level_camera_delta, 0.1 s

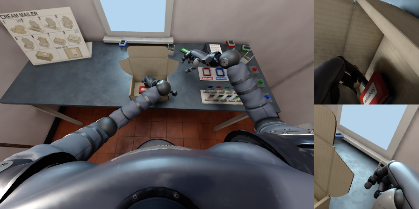R 158 463 458, -43 90 10, -33 -26 91, 28, tips 16 17 124, 15 77 125, 6 44 74, -10 40 66, -21 39 60. L -70 599 398, -58 82 2, -1 2 -100, 27, tips 13 -16 124, 15 -70 125, 6 -45 63, -10 -43 56, -21 -42 51. Base. Camera 1385, 0 90 43, 100 0 0

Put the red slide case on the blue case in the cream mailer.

R500500500500500500501t500500500i501500500m500500499r500500500l500500500 L499501500500500500502t500502500i500498500m501500500r500500500l500500499 B500500500
